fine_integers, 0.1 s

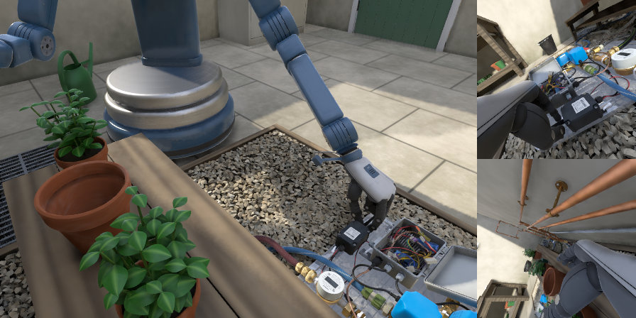R 832 -105 553, 2 100 1, 91 -1 -42, 136, tips 21 -16 175, 30 148 177, 6 149 178, -18 150 173, -40 147 146. L 655 779 91, 17 5 -98, -66 -73 -15, 1, tips 21 -51 175, 23 -83 177, 9 -64 89, -14 -61 79, -31 -60 72. Camera 1295 485 775, -80 -10 -59, -11 99 -2
83174,-10538,55265,-13842,-8696,-8991,13630,2125,-1550,17527,2993,14845,17698,563,14916,17795,-1779,14970,17269,-3988,14702,14586,65476,77933,9054,-28175,10989,-2047,120,2110,-5059,17508,2303,-8267,17745,917,-6351,8936,-1421,-6133,7930,-3131,-5980,7225

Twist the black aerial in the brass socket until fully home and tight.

83184,-10514,55261,-13830,-8698,-9000,13630,2119,-1548,17527,2995,14843,17699,560,14914,17796,-1782,14967,17270,-3989,14700,14588,65358,78027,9139,-29331,11492,-1435,0,2141,-5298,17446,2293,-8256,17733,907,-6363,8945,-1441,-6175,7897,-3151,-5979,7226
